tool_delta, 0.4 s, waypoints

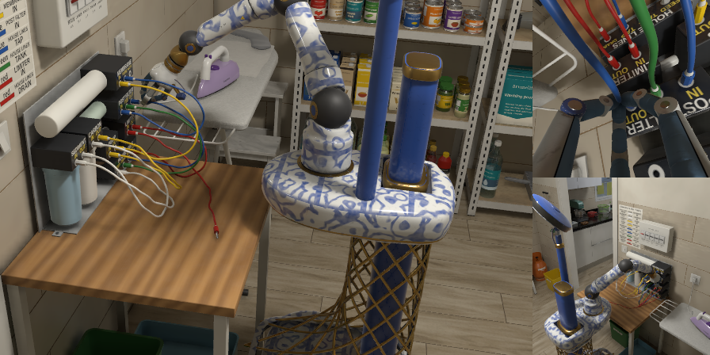R -343 852 2029, -60 80 11, -76 -52 -38, 1, tips 0 -10 144, 10 2 143, -5 -1 142. Base. Camera 1075, 2 48 88, 100 -4 0

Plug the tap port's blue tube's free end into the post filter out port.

R502496499499500500499t500500499i495501498m500504500 B500500500
